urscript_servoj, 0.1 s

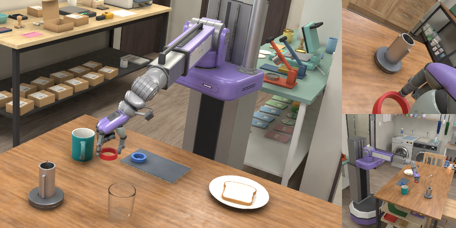R joints -18 85 138 -28 -60 52, 741 156 122, -2 0 -100, 90 -43 -1, 28, tips 16 13 122, 15 81 123, 7 32 70, -8 29 65, -17 31 57. Torso joints 631. Base. Camera 1749 1118 868, -74 -54 -39, -63 77 12
servoj([-0.3124, 1.4798, 0.138, -0.4931, -1.0513, 0.9116])
rq_move(178)
set_thumb([0.016, 0.013, 0.122])
set_index([0.015, 0.081, 0.123])
set_middle([0.007, 0.032, 0.070])
set_ring([-0.008, 0.029, 0.065])
set_little([-0.017, 0.031, 0.057])
set_torso([0.631])
set_base([0.000, 0.000, 0.0000])

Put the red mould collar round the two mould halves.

servoj([-0.2343, 1.5086, 0.187, -0.3634, -0.9617, 0.6318])
rq_move(219)
set_thumb([0.016, 0.029, 0.119])
set_index([0.017, 0.063, 0.121])
set_ring([-0.008, 0.029, 0.064])
set_little([-0.016, 0.031, 0.057])
set_base([0.000, 0.000, -0.0001])
